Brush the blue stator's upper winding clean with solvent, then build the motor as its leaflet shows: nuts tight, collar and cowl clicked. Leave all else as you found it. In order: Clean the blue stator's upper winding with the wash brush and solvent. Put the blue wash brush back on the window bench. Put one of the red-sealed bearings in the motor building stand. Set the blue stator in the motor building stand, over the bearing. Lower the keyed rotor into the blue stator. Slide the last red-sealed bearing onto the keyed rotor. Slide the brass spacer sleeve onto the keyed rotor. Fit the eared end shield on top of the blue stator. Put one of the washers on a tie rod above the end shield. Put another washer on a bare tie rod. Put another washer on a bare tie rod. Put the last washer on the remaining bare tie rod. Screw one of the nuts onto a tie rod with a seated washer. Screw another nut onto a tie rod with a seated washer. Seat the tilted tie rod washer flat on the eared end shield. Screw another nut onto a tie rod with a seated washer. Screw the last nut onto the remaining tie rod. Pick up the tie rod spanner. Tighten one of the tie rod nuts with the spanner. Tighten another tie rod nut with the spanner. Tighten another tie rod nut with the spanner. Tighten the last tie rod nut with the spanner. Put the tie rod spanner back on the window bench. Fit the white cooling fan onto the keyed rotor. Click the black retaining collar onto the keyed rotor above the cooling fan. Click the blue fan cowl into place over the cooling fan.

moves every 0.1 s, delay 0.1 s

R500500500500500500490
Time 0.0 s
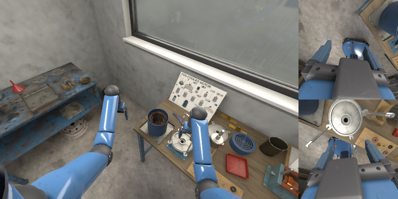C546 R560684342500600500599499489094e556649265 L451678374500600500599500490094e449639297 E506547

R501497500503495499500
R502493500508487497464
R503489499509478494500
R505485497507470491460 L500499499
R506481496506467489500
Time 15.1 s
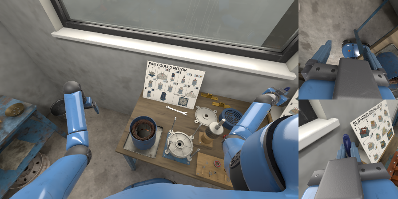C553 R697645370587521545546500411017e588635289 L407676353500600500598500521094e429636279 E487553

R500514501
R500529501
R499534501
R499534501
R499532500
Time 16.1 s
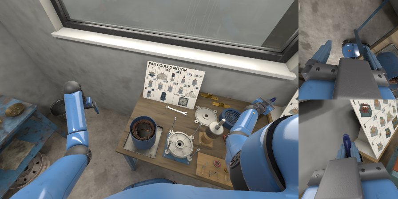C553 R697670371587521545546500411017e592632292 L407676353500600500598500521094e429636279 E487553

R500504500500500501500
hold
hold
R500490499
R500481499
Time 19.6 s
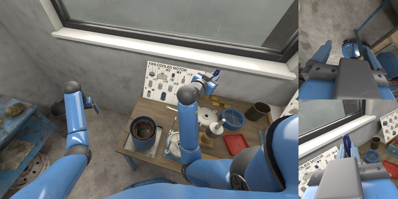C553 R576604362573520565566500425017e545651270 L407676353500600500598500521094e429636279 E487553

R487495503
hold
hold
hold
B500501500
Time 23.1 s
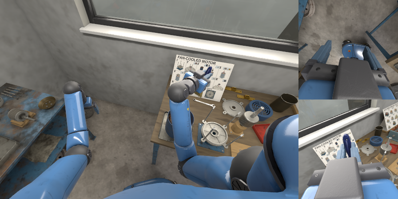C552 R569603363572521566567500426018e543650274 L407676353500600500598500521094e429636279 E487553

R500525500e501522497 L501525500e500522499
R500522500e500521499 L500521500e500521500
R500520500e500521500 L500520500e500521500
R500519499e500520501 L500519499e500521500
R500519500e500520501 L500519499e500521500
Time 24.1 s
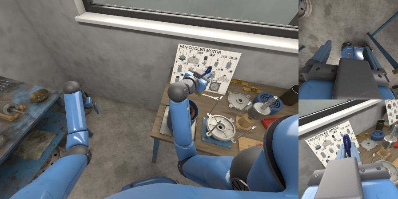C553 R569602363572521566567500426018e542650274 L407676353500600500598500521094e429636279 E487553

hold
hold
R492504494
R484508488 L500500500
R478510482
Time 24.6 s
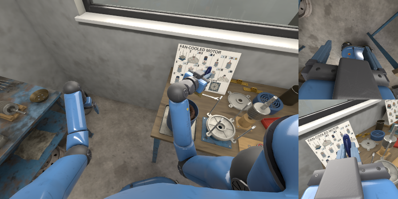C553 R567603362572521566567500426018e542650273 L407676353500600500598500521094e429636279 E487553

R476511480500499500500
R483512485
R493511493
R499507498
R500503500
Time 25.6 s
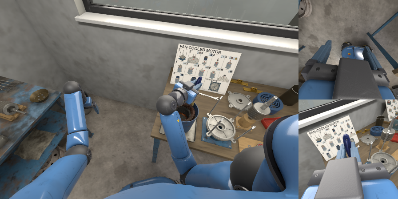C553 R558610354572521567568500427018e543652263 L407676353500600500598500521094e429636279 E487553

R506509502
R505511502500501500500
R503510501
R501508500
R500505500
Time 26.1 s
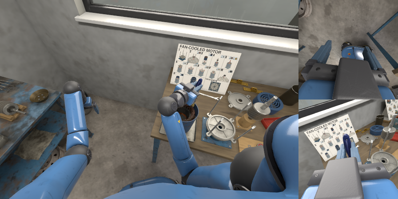C553 R560614355572521566567500426018e545652261 L407676353500600500598500521094e429636279 E487553

R500502500
hold
hold
hold
R500501500
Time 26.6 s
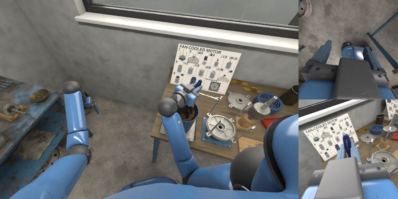C553 R560615355572521566567500426018e545652260 L407676353500600500598500521094e429636279 E487553

R500502500
R500502499
R500502499
R500502500
R500502500
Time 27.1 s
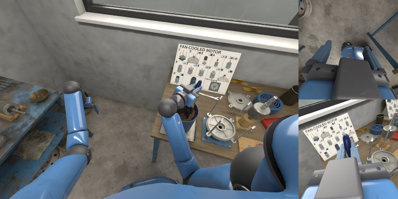C553 R560616355572521566567500426018e546652259 L407676353500600500598500521094e429636279 E487553

R500500500
hold
hold
hold
hold
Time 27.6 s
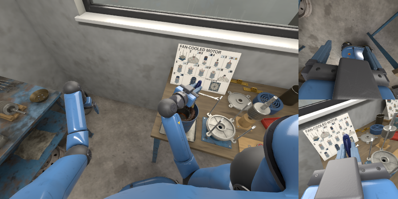C553 R560616355572521566567500426018e546652259 L407676353500600500598500521094e429636279 E487553

hold
hold
hold
R500501500
hold
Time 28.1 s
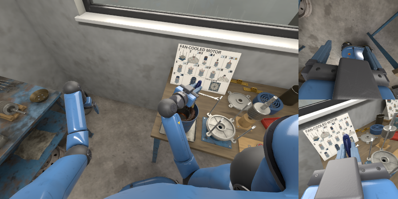C553 R560616355572520566567500426018e546652259 L407676353500600500598500521094e429636279 E487553

hold
hold
R496500504
R491500507
R486500507
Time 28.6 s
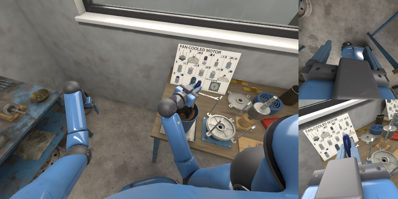C553 R559616356572520566567500426018e545652260 L407676353500600500598500521094e429636279 E487553

R483500506
R480500503
R478500500
R478500496
R480500493
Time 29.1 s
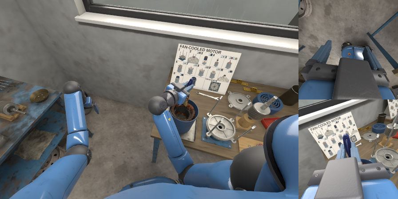C553 R549616358572520566567500426018e541652265 L407676353500600500598500521094e429636279 E487553

R481500490
R482500488
R485500486
R487500483
R490500481
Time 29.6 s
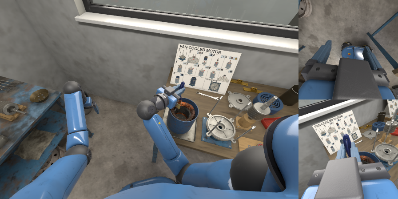C553 R539616352572520566568500426018e539651264 L407676353500600500598500521094e429636279 E487553

R493500480
R496500479
R498500479
R502500480
R506500481
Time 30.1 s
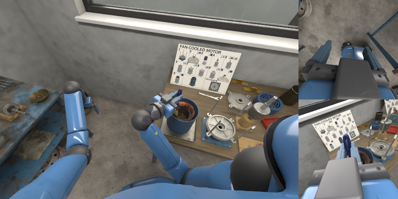C553 R535616341572520566568500426018e541652259 L407676353500600500598500521094e429636279 E487553

R510500483
R513500486
R517500490
R519500493
R521500497
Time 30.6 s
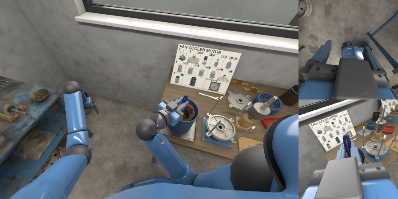C553 R541616333572521566568501426018e547653253 L407676353500600500598500521094e429636279 E487553

R521500500
R521500503
R521500506
R520500510
R518500512
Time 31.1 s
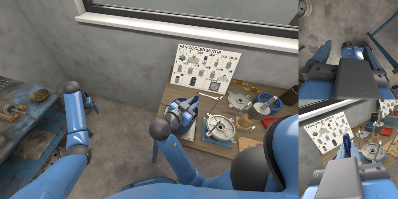C553 R552616333572521566567500426018e553653248 L407676353500600500598500521094e429636279 E487553

R515500514
R513500517
R511500519
R508500520
R504500521
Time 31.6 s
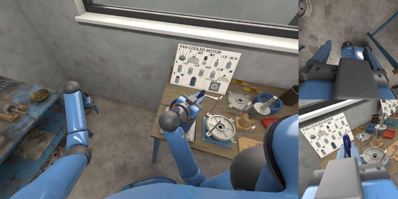C553 R561616342572521566567500426018e551653249 L407676353500600500598500521094e429636279 E487553

R501500521
R498500521
R495500519
R490500516
R487500514
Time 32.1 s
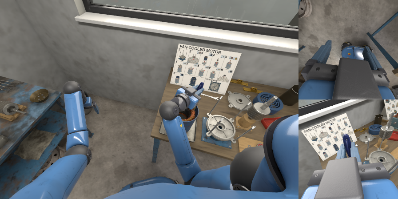C553 R561616353573521566567500426018e547653257 L407676353500600500598500521094e429636279 E487553

R484500510
R483500506
R489500503
R496500501
hold
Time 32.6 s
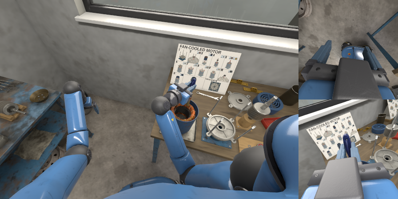C553 R554616358572520566567500426018e543652263 L407676353500600500598500521094e429636279 E487553

hold
R491500500
R481500499
R478500496
R479500494
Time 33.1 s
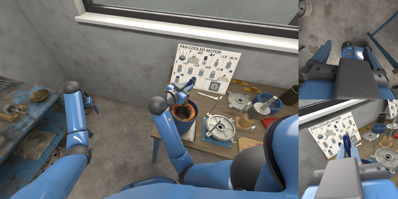C553 R549616358572520566567500426018e541652265 L407676353500600500598500521094e429636279 E487553

R481500491
R483500488
R485500485
R487500483
R490500481
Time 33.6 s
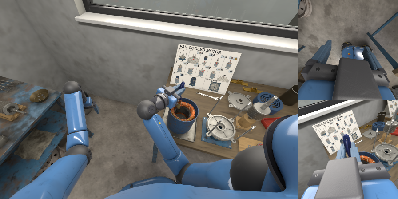C553 R539616352572520566568500426018e539651264 L407676353500600500598500521094e429636279 E487553

R492500480
R496500479
R499500478
R502500479
R506500481
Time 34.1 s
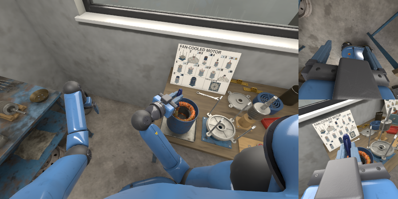C553 R535616341572520566568500426018e541652259 L407676353500600500598500521094e429636279 E487553

R510500484
R513500486
R516500490
R519500493
R521500497
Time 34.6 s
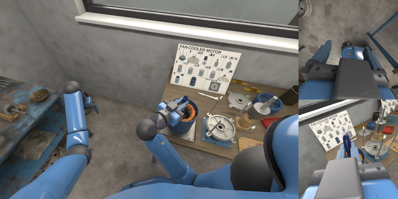C553 R541616333572521566568500426018e547653253 L407676353500600500598500521094e429636279 E487553

R521500500
R521500503
R521500507
R521500510
R519500512
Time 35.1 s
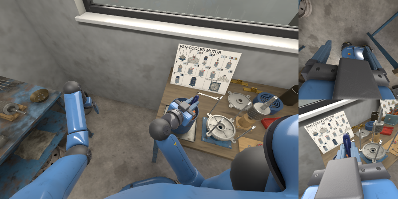C552 R552616333572521566567501426018e553653248 L407676353500600500598500521094e429636279 E487553

R516500514
R513500517
R510500519
R507500521
R505500522
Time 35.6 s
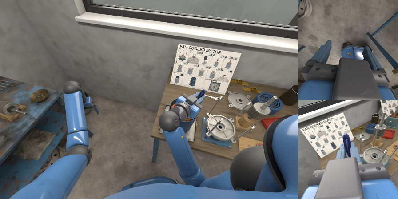C552 R561616342572521566567500426018e551653249 L407676353500600500598500521094e429636279 E487553

R502500521
R498500520
R494500519
R490500516
R487500514
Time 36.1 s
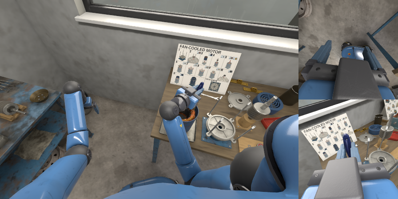C553 R561616353573521566567500426018e547653258 L407676353500600500598500521094e429636279 E487553

R484500510
R481500506
R479500503
R480500500
R484500498
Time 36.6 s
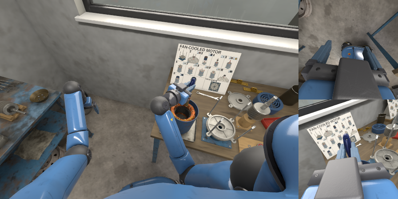C553 R552616358572520566567500426018e542652264 L407676353500600500598500521094e429636279 E487553

R489500498
hold
hold
hold
R500490500
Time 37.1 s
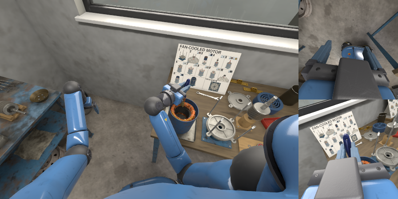C553 R547616357572520566567500426018e540651265 L407676353500600500598500521094e429636279 E487553

R500481501498500500500
R503479502490499499500
R508484505481499498500
R516493512472497496500
R523503519466494495500
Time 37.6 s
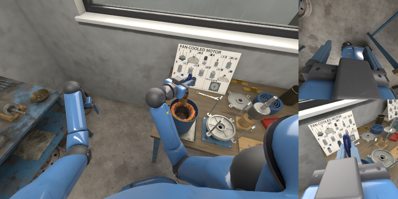C553 R548609359572530563568488428018e535649274 L407676353500600500598500521094e429636279 E487553

R527512525465490496500
R529519528465487497500
R527527530466484497500
R523534532468482498500
R516542531470481500500
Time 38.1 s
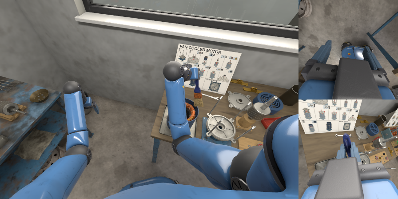C553 R562617372564561546576445466018e538641294 L407676353500600500598500521094e429636279 E487553

R510549528471481502500
R506555524472481503500
R505557520473480505500
R506554515473478506500
R508551511474475508500
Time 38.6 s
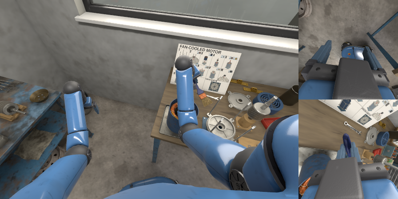C553 R569644387548584525580446527018e546636304 L407676353500600500598500521094e429636279 E487553

R509549508476473510500
R510548505477473511500
R509549502479476511500
R507549501481480511500
R504541499487487507500
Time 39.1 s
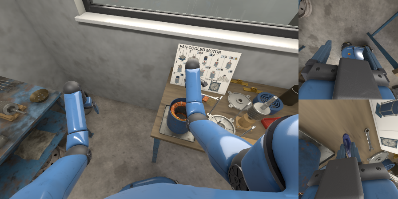C553 R574672391524597500560485579018e554629313 L407676353500600500598500521094e429636279 E487553

R501530498494494503500
R499523498498498501500
R499518499
R499510500
hold
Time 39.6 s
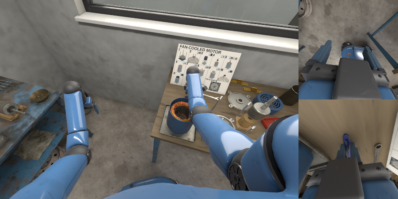C553 R576688391517598489550500587018e557624318 L407676353500600500598500521094e429636279 E487553

R500500500
hold
hold
R500501499
R500503499
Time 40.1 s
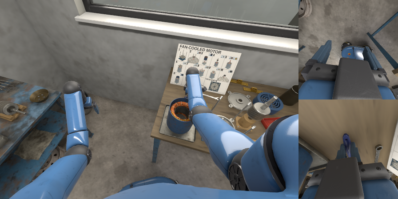C553 R575689391518598490550500587018e557624318 L407676353500600500598500521094e429636279 E487553

R500504500
R500503500
R500502500
hold
R500500500
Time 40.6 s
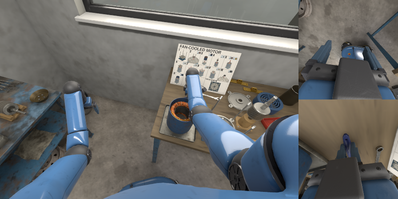C553 R575691391517598490550500587018e557623318 L407676353500600500598500521094e429636279 E487553

hold
hold
hold
hold
hold
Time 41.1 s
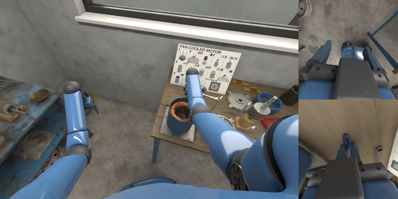C553 R575690391517598490550500587018e557623318 L407676353500600500598500521094e429636279 E487553

R500500499500500500519
hold
hold
hold
hold
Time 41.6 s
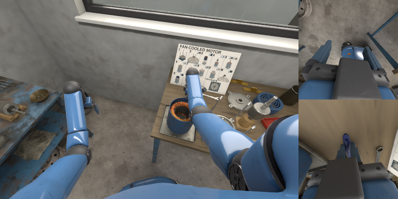C553 R575690391517598490550500586018e557624318 L407676353500600500598500521094e429636279 E487553

hold
hold
hold
R500490500
R500481500
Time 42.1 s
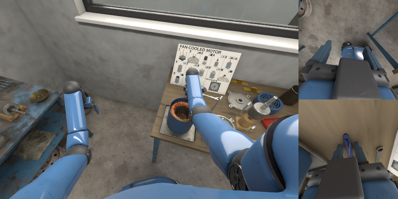C553 R575691391517598490550500586037e557624318 L407676353500600500598500521094e429636279 E487553

R500474500502499500500
R501469500504498500504
R502462498508493500500
R503457495511488499509
R504453493513485499500
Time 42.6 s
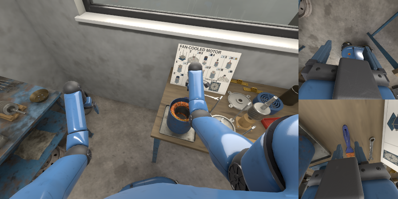C553 R576675391518598498546494589041e557628313 L407676353500600500598500521094e429636279 E487553

R505450491515483499505
R505448489516483497500
R504447488516484496504
R504446488517484495500
R504447488517484494500
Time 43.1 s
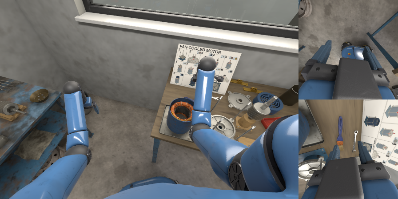C553 R578647386518593531517466593055e557637302 L407676353500600500598500521094e429636279 E487553

R503449488516486494500
R503454488515487494500
R503465490511490495500
R502477493506494497500
R501489498503498498500
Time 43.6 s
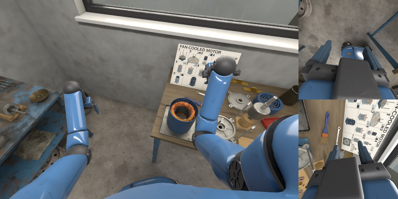C553 R579622379515579560489441580055e560640297 L407676353500600500598500521094e429636279 E487553

R500497500501499499500
hold
hold
R500499500 B499500499
B493498493
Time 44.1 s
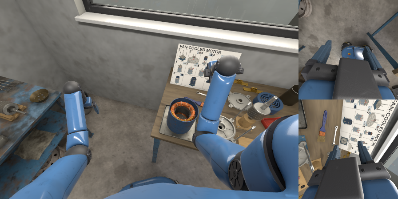C553 R580619378515577562486439578055e560640297 L407676353500600500598500521094e429636279 E487553

B481495482
B468492470
B456490460
B448489452
B443488447
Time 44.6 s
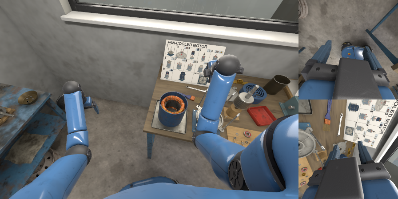C553 R580620378515577562486440579055e561639296 L407676352500600499598500522094e430636277 E487553

B442488446
B443488447
B449489452
B458491460
B469493470
